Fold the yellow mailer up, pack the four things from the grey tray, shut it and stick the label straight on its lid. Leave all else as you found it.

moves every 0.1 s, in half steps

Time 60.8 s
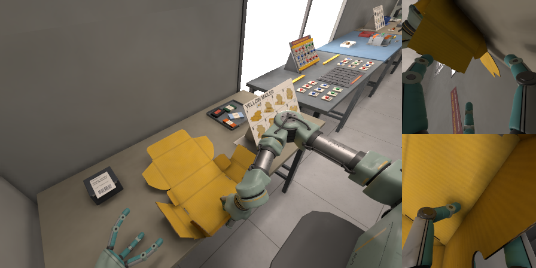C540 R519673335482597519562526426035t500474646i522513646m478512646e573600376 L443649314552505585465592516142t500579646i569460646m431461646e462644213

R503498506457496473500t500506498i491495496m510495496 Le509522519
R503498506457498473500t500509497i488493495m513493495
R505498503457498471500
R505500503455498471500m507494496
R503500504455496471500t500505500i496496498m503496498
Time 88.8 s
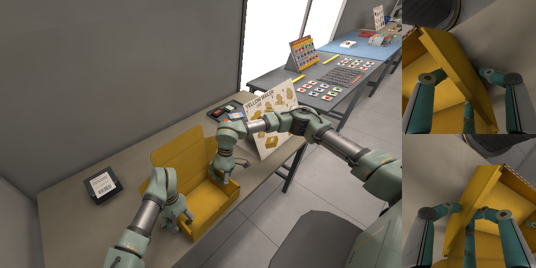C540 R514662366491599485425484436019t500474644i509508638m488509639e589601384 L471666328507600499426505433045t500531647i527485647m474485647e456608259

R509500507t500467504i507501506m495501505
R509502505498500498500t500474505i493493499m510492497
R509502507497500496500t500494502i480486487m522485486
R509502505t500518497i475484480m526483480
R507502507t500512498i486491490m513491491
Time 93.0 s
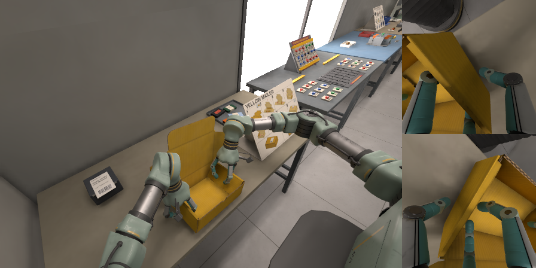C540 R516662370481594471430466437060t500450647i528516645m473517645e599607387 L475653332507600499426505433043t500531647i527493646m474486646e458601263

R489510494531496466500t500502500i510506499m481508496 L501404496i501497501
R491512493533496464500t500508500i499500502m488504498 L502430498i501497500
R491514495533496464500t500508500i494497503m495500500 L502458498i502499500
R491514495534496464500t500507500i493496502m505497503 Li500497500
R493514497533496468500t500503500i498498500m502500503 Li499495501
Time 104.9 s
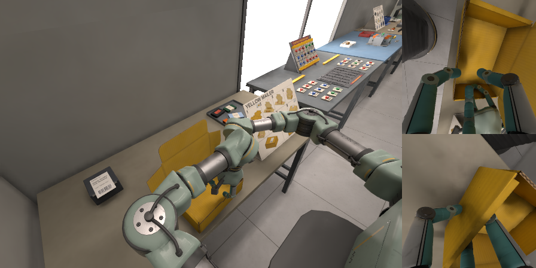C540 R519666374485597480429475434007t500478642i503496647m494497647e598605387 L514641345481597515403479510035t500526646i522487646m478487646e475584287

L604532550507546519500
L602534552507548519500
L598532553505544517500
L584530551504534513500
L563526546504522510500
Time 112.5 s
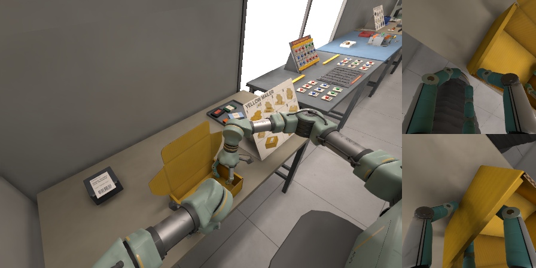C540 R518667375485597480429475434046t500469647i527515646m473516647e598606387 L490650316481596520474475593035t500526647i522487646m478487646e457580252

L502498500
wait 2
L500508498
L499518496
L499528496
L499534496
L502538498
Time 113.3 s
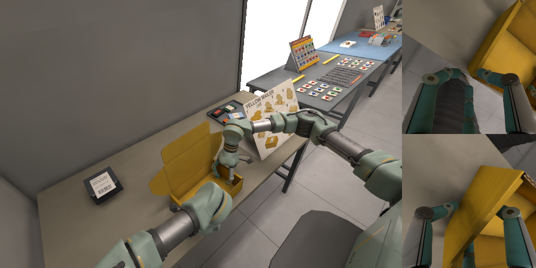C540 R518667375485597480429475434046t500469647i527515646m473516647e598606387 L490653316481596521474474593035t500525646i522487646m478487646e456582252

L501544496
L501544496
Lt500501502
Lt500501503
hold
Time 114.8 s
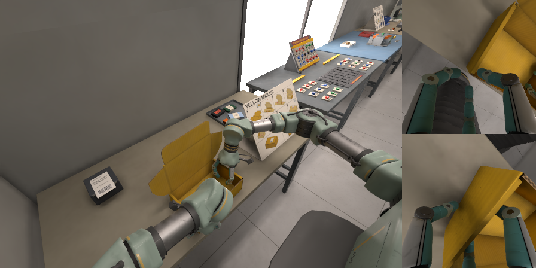C540 R518667375485597480429475434046t500469647i527515646m473516647e598606387 L490650316481596520474475593036t500526647i522487646m478487646e457580252

R502496500 L500494500
R502486498e494484499 L502486500e500486502
R502470498e494468499 L502470498e500470502
R502450498e494450499 L502452498e500454502
R502436498e494442499 L502436498e500444500
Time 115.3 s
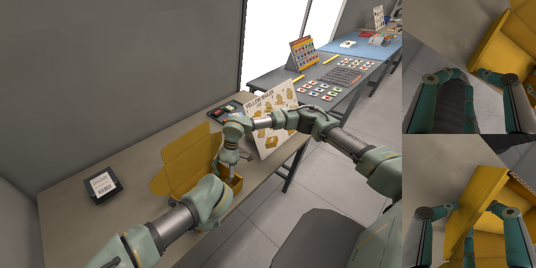C540 R518664375485597480429475434046t500469647i527515646m473516647e598602387 L490646316481596520473475593035t500526647i522487646m478487646e457576252

R502430498e494440499 L502432498e500440500
R502430498e494440499 L502432498e500440500
R502432500e494440499 L502434498e500440502
R502434500e494440499 L502434500e500440502
R502440500e494442499 L502438500e500444502
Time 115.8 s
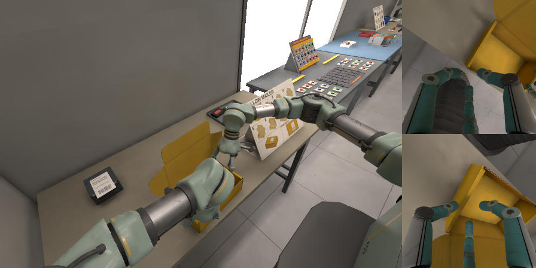C540 R518649375485597480429475434046t500469647i527515646m473516647e598589387 L490632316481596520473475593035t500526647i522487646m478487646e457563252

R502444498e494446499 L502442500e500448502
R502448498e493452497 L502448498e500452502
R502448498e493454497 L502450498e498454502
R502446498e493450497 L502448498e498450502
R502450498e493450497 L502450498e499452504
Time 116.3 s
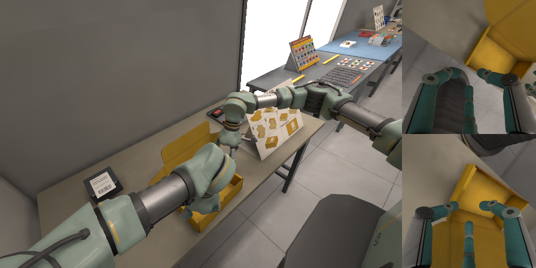C540 R518639375485597480429475434046t500469647i527515646m473516647e598579387 L490621316481596520473475593035t500526647i522487646m478487646e457553252

R502460498e493458497 L502460498e499460504
hold
hold
hold
hold
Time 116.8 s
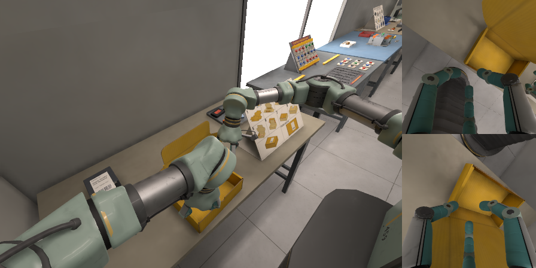C540 R518635375485597480429475434046t500469647i527515646m473516647e598573387 L490618316481596520473476593035t500526647i522487646m478487646e457548252

hold
hold
R508492499500498500500i501500500m499500499
R541476505502494500500t500498500i502501500m497501500
R579458513504486499500t500496500i504502500m496502500
R611444520504482499500t500496500i504502500m496502500
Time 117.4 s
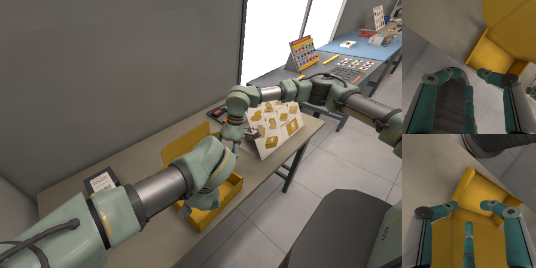C540 R523633376486597480431476432050t500467647i529516647m471516647e602571388 L490618316481596520473475593035t500526647i522487646m478487646e457547252

R625438522504478499500t500496500i503502500m497502500
R629436521504478499500t500496500i504502500m496502500
R629436521506478499500t500496500i503502500m497502500
R629436521506478499500t500495500i504503500m496503500
R627436521506478497500i503502500
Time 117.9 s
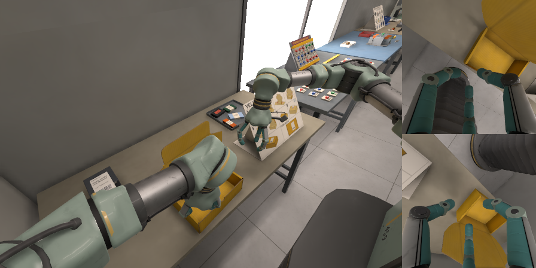C540 R548621381488598482442478421062t500461647i534519647m467519647e626563390 L491618316481596520473475593035t500526647i522487646m478487646e457547252

R627436519504478497500t500496500i504503500m495503500
R627436519504478497500t500497500
R627436519504478499500t500495500i505503500m495502500
R627436521506478499500
R627436521506478499500t500495500i505503500m495502500
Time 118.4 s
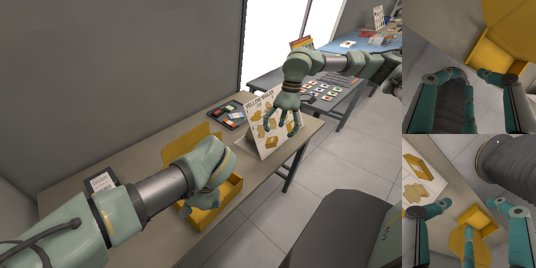C540 R571610385491598483453481414073t500455647i538522647m461522647e648557386 L491618316481596520473475593035t500526647i522487646m478487646e457547252

R627436519506478497500m497502500
R625436520506478497500t500495500i505502500m495503500
R625436520506478497500m497502500
R625436520506478499500t500495500i505502500m495503500
R619438519504480499500i503502500
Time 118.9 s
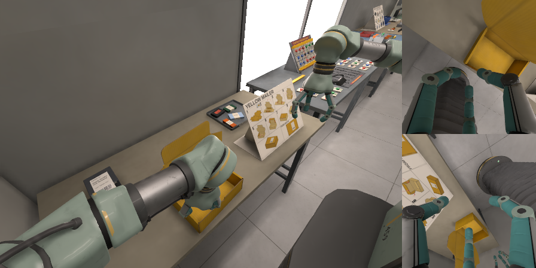C540 R599596391494599486468485406087t500448647i545525647m455525647e668555378 L491618316481596520473475593035t500526647i522487646m478487646e457548252

R587454512504486499500
R547474504502492498500
hold
L498498498
hold
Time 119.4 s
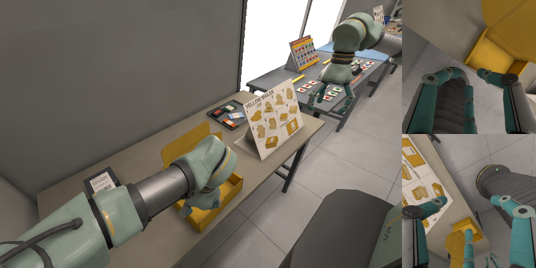C540 R610591393495599487474486404092t500446647i547527647m453527647e674555374 L491618316481596520473475593035t500526647i522487646m478487646e457548252

hold
hold
hold
R503494493
hold
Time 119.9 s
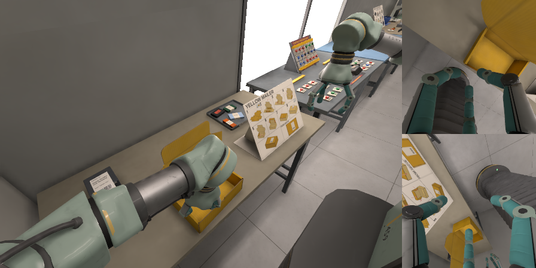C540 R610591393495599487474486404092t500446647i547527647m453527647e674555374 L491618316481596520473475593035t500526647i522487646m478487646e457547252

hold
hold
hold
B500498502
B499493509
R502496498 B498485518
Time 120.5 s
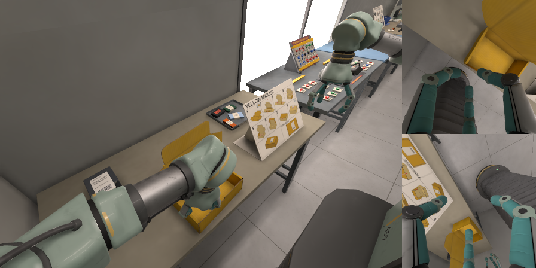C540 R610591392496599487474487404092t500446647i547527647m453527647e674555375 L491618316481596520473475593035t500526647i522487646m478487646e458547252

B497476527
B496469535
B495462543
B494456551
B494450557
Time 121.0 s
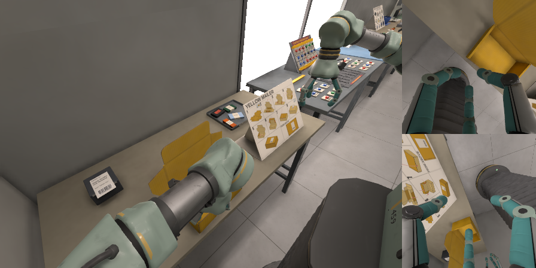C540 R605590404497599487488487402092t500446647i547527647m453527647e671555395 L497618312478596517460475588035t500526647i522487646m478487646e473547244

B494445563
B495441568
B495437573
B494434575
B494433577
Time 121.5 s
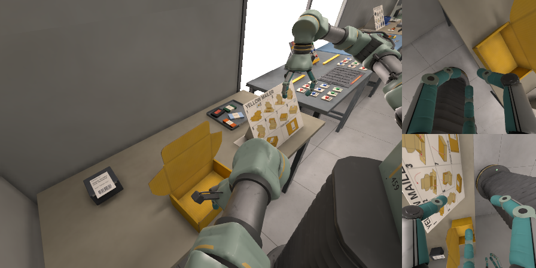C540 R593590421500599487510487401092t500446647i547527647m453527647e657555431 L509618308475596512442475577035t500526647i522487646m478487646e504548235

B494433578
B494433578
B494434576
B494436573
B494439570
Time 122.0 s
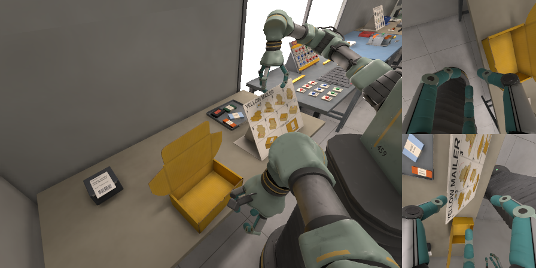C540 R572590440504599487539486409092t500446647i547527647m453527647e633555466 L526617306473596504421475556035t500526647i522487646m478487646e539548235

B494443566
B495448560
B495454553
B495460546
B496467539
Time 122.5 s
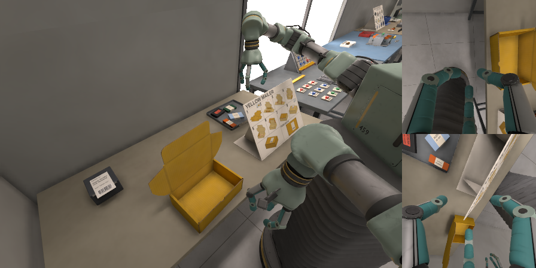C540 R554591449507599488557486419092t500446647i547527647m453527647e609555486 L537618309473596498411475539035t500526647i522487646m478487646e565548241

B497474531
B497481522
B498489512
hold
hold
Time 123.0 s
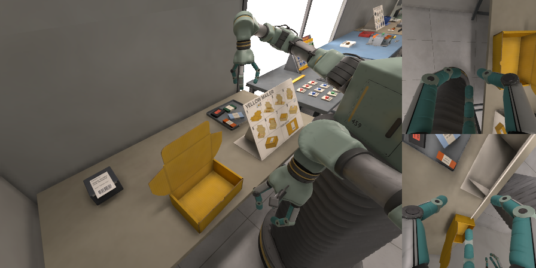C540 R548591451508599489563486423092t500446647i547527647m453527647e600555492 L541617310473596496409475532035t500526647i522487646m478487646e574548244

hold
hold
hold
hold
hold
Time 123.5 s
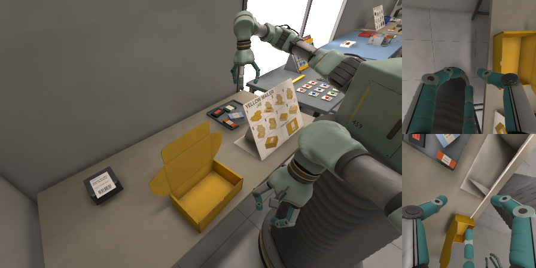C540 R548591451508599489563486423092t500446647i547527647m453527647e600555492 L540618309473596496409475532035t500526647i522487646m478487646e573547245

hold
hold
R504528526502492502500t500497500i502501500m498501500
R507562556503484504500t500496500i504502500m497502500
R510592582505476505500t500495500m496502500
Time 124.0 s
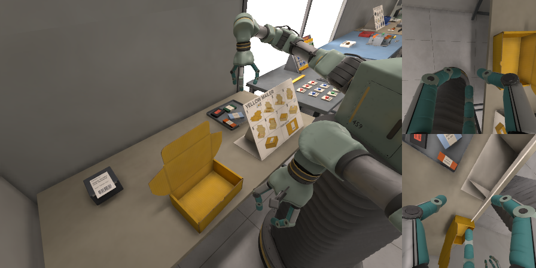C540 R548594454508599490565487425095t500444647i548528647m452528647e602557493 L540618309473596496409475532035t500526647i522487646m478487646e573547245

R511600591505474505500t500497500i503502500
R511602591505472505500
R509602592505472505500
R509602590505472505500
R509602590505474507500
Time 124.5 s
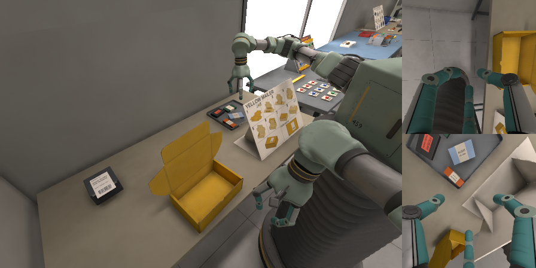C540 R549615473506600493579491439101t500441647i551529647m449529647e612567497 L540618309473596496409475532035t500526647i522487646m478487646e573547245

R511602589505474507500
R511602589505474507500
R511602591507472507500
R509600590507472507500
R511600589507472507500
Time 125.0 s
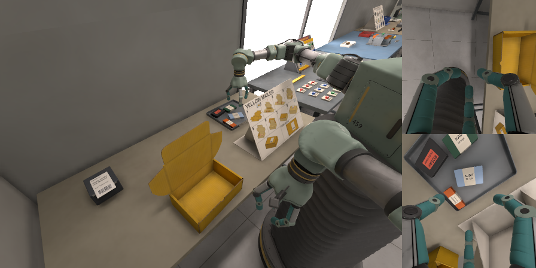C540 R550636491502600497589497454101t500441647i551529647m449529647e619572498 L541618309473596496409475532035t500526647i522487646m478487646e573548245

R510594585505474505500
R508568561505482505500
R506536534
hold
R502500502
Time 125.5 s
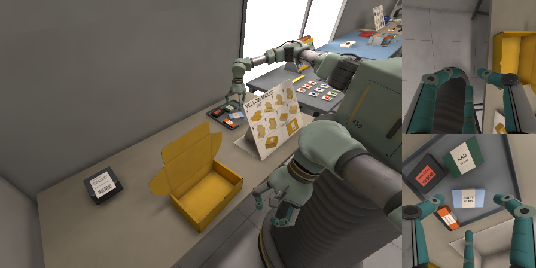C540 R551650503500600500594500465101t500441647i551529647m449529647e620573498 L540618309473596496409475532035t500526647i522487646m478487646e573548244

R502496500500500500500
hold
R502496498
hold
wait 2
R501496496
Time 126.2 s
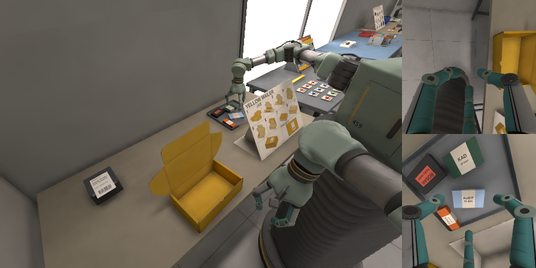C540 R551650503500600500594500465101t500441647i551529647m449529647e620572498 L540618309473596496409475532035t500526647i522487646m478487646e573548244

hold
hold
hold
hold
R500534500t500502500i499499500m502500500
R496572503500498500500i499500500m501500500
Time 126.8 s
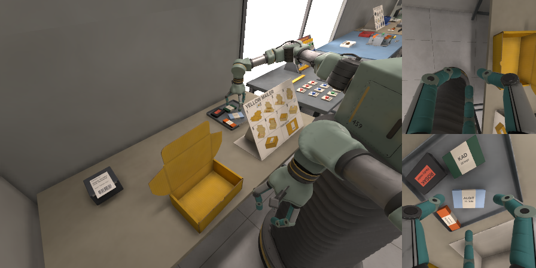C540 R551652502500600500594500465100t500442647i550529647m450529647e619572498 L541618309473596496409475532035t500526647i522487646m478487646e573548244

R497598505t500506500i495497500m505497500
R499596504t500501500i499499500m501499500
R500578502t500503500i495497500m505497500
R502558500t500498500i501501500m499501500
R502534498i501501500
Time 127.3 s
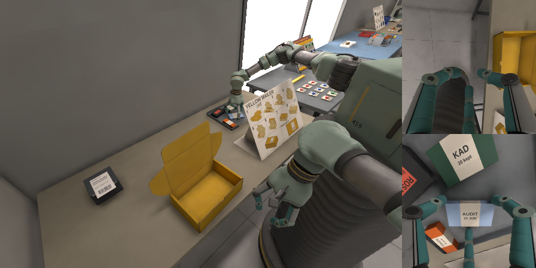C540 R550669503500600500594500466094t500445647i547527647m453527647e611573496 L540618309473596496409476532035t500526647i522487646m478487646e573548245

R504516497
hold
Rt500504500i497498500m503498500 L502498500
Rt500505500i496497500m504497500
hold
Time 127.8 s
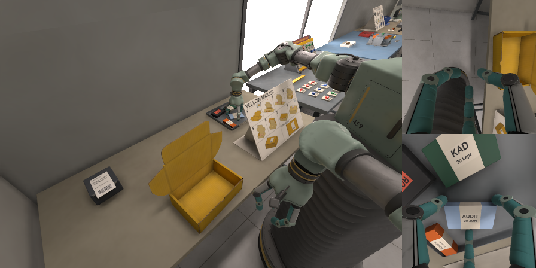C540 R550670503500600500594500466092t500447647i548528646m453527646e609573496 L541618309473596496409475532035t500526647i522487646m478487646e573548245

Rt500504500i495497500m504497500
Rt500504500m505497500
Rt500504500i495497500
Rt500504500m505497500
Rt500505500i495497501
Rt500505500i495497501m505497501
Rt500505500
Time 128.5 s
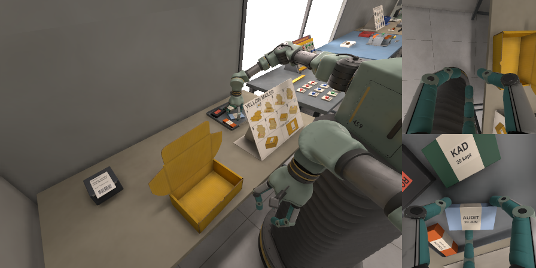C540 R550670503500600500594500466081t500455647i545526646m457525646e609573496 L541618309473596496409475532035t500526647i522487646m478487646e573548245

Rt500505500m504497500
Rt500501500i496498500m501500500
Rt500499500i496498500
hold
Rt500503499i497498500m503498500
Rt500508498i491495499m509495499
Rt500512498i486492498m515491498
Rt500511498i485492498m517490498
